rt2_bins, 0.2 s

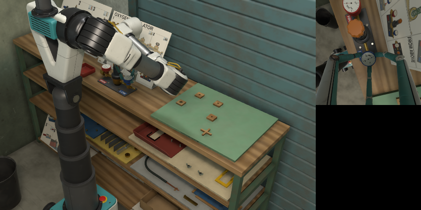R 422 53 929, 1 14 -99, 65 -75 -10, 44, tips 0 -29 200, 24 15 199, -22 17 198. Base. Camera -761 -1120 1971, 62 52 -59, 64 -77 1

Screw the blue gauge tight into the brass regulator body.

0 128 128 128 128 128 128 190 128 124 129 133 129 129 124 132 129 128 128 128
